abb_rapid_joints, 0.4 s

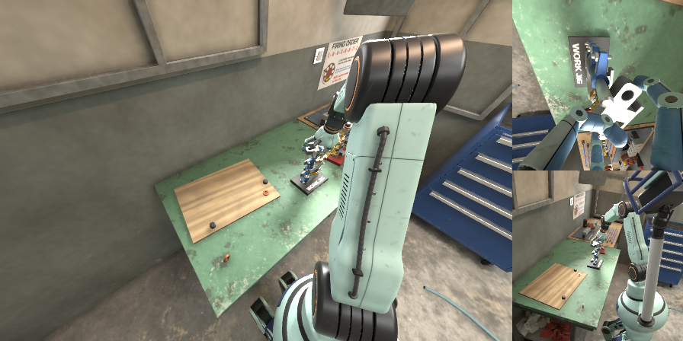R joints 52 20 100 14 43 -32, 330 -415 205, 16 -13 -98, 86 -47 20, 90, tips 0 27 98, 57 34 147, -58 31 146. Torso joints 241. Base. Head -37 47. Camera 39 162 709, 55 -42 -73, -61 -80 0
MoveAbsJ [52.4,20.1,100.1,14.4,43.1,-32.2], vmax, fine, tool0;
g_MoveTo 89.7;
Set_thumb [0.0,26.8,97.7];
Set_index [56.9,33.7,146.7];
Set_middle [-57.7,31.5,146.3];
Set_torso [241.2];
Set_base [0.0,0.0,0.0];
Set_head [-37.3,46.7];

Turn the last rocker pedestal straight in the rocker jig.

MoveAbsJ [54.3,18.3,97.5,17.7,48.6,-35.1], vmax, fine, tool0;
g_MoveTo 73.9;
Set_index [47.0,25.4,147.7];
Set_middle [-40.9,28.3,147.3];
